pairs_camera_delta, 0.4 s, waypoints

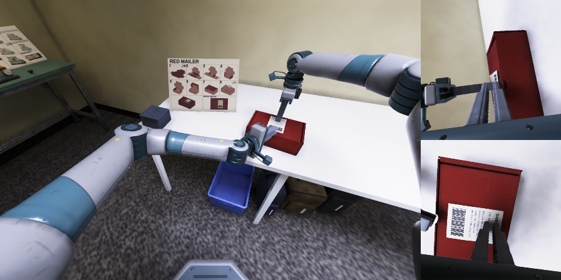R 337 -107 750, 0 72 70, 46 -62 64, 8. L 276 -42 664, 73 -32 60, -9 83 55, 10. Base. Head 0 44. Camera 541, 0 -72 -70

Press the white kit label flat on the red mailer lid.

R: position x=+0 y=-4 z=-6 rotation rx=-0.2 ry=-0.1 rz=+0.0 grip=+1 | L: position x=-15 y=-12 z=+3 rotation rx=-3.1 ry=-1.1 rz=+1.1 | base forward=+0 left=+0 turn_left=+0.0
